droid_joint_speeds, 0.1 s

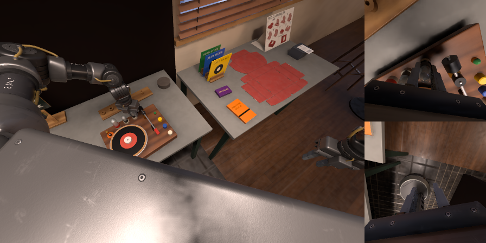R joints 110 72 -122 132 -76 -4 -14, 348 -430 252, 0 0 -100, -30 -95 0, 38. L joints 79 52 -116 96 -56 -10 -39, 454 407 82, 0 0 -100, 14 -99 0, 24. Torso joints 875. Base. Camera 114 16 753, 47 12 -87, 25 -97 0

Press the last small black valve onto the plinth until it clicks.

[-0.01, -0.02, 0.00, -0.01, 0.00, 0.00, 0.01, 0.66, -0.07, -0.01, -0.01, -0.09, 0.07, 0.01, -0.07, 1.00, 0.000, 0.000, 0.000, 0.00]
